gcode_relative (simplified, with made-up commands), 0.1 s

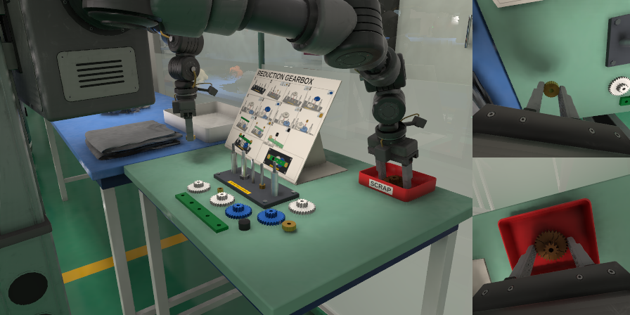R 708 -298 824, 24 -2 -97, -9 -100 0, 62. L 422 234 893, 0 0 -100, -49 -87 0, 28. Base. Camera -143 -775 1220, 56 76 -33, 80 -60 -5

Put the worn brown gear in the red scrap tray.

T1 G91 G1 X-0.1 Y0.1 Z-0.6 A0.0 B0.0 C0.0 S52.4
T2 G91 G1 X0.0 Y0.0 Z0.0 A0.0 B0.0 C0.0 S0.0
